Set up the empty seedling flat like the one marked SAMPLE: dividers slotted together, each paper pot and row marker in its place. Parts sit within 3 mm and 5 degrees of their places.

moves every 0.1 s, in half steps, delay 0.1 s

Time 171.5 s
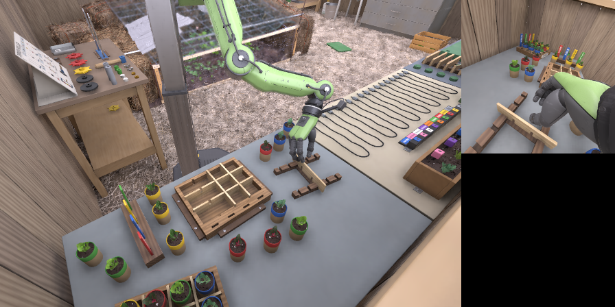C543 R562640392514594468417494445026t515526624i524567625m506567625r490540566e505576435

R526478495504526500500
R514486497502514500500
R504492500500506500500
hold
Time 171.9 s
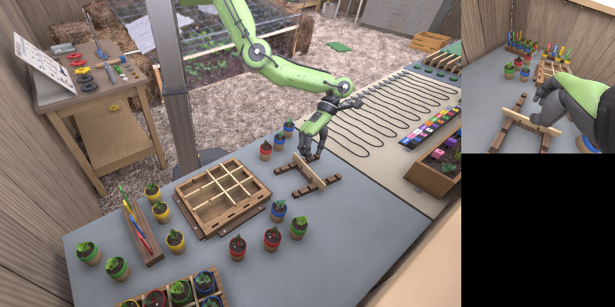C543 R567636391509594468409495459026t515526624i524567625m506567625r490540566e518572437

R500500500
hold
R500502500
R500510500e500510500
R500526500e500528500
R500540500e500542500
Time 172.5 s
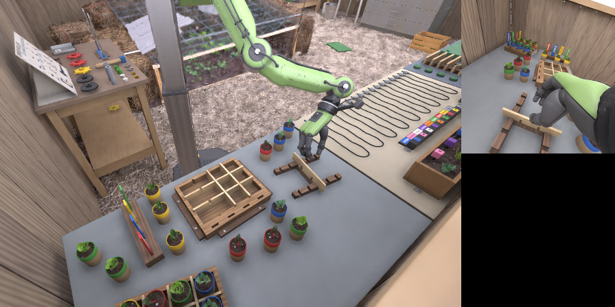C543 R567636391509594468409495460026t515526624i524567625m506567625r490540566e518573438

R502544500e500544500
R502540500e500540500
R500528502e500528500
hold
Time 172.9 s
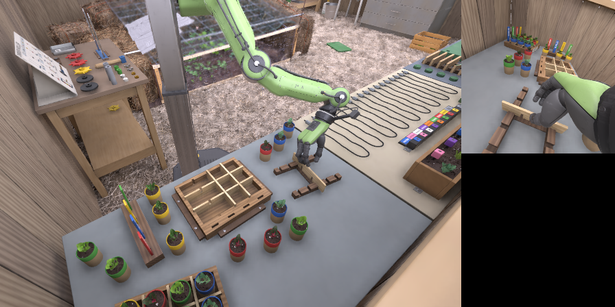C543 R567646391509594468409495459026t515526624i524567625m506567625r490540566e518582437

hold
hold
hold
hold
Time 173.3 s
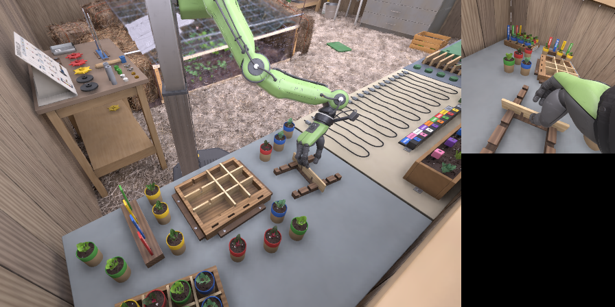C543 R567647391509594468409495459026t515526624i524567625m506567625r490540566e518584437

R498508498t500505500i500495500m500496500
R496516498502500500500
R498524498504500502500m500496500
R500528500508500501500t500506498i499497499m500498499
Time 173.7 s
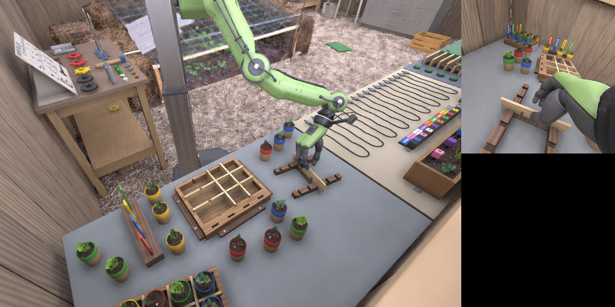C543 R566649391509595469409496459018t515530624i524563625m506564625r490540566e519584438

R500524500506500501500t499500500i499500500m500499500
R500518500506500501500i500501500
R500510500
Rt500499500
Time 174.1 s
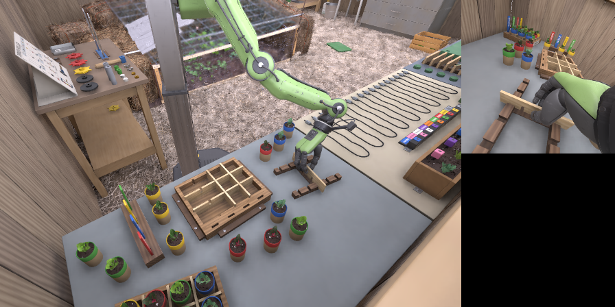C543 R566654391508596474409496459016t515532624i523562625m506563625r490540566e522583440

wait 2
Rt500504500i500495500m500496500
hold
Rt500504500i500495500m500496500
Rt500504500i500495500m500496500
